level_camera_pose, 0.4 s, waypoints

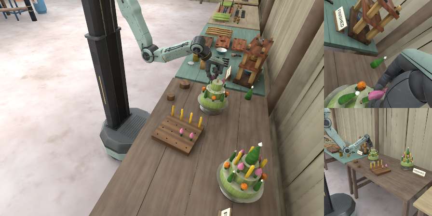R 336 624 1009, 12 98 -14, 91 -6 41, 5, tips 20 40 148, 21 75 149, 8 53 78, -13 51 71. Base. Camera 847, 2 66 75, 100 -2 0
R584656502512598486591494541005t500500500i500500500m500500500r500500500 B500500500

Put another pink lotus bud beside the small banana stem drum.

R584659502512598486591494541007t500499500i500501500m500499501
